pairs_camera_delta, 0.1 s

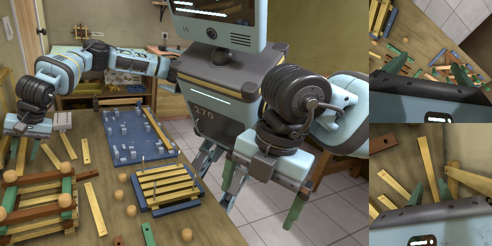R -485 95 677, -38 88 29, -80 -15 -58, 38. L 128 142 408, -11 89 45, 76 37 -54, 110. Base. Camera 505, 11 -89 -45

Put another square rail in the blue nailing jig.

R: position x=-2 y=+6 z=+3 rotation rx=-0.1 ry=+0.2 rz=+0.2 | L: position x=+0 y=+0 z=+0 | base forward=+0 left=+0 turn_left=+0.0
